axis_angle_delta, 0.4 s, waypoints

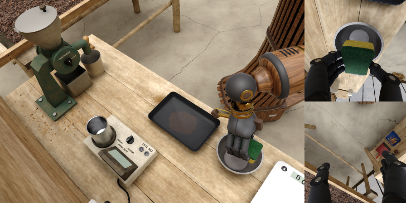R 700 -236 244, 0 0 -100, 0 100 0, 126, tips 0 -75 145, 23 74 147, 0 74 147, -23 74 147. L 377 722 126, -17 29 -94, -65 -75 -12, 54, tips 0 38 145, 23 -34 147, 0 -34 147, -23 -33 147. Camera 601 1012 841, 7 -57 -82, -99 4 -12

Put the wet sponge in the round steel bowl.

right position: -0.1 -0.2 0.1; rotation: -0.01 -0.23 -0.97 0.2
left position: 0.3 -0.1 -0.5; rotation: -0.53 -0.79 -0.32 0.6; gripper: 3.9; thumb: 0.0 -0.3 0.0; index: 0.0 0.2 -0.1; middle: 0.0 0.1 0.0; ring: 0.0 0.1 -0.1
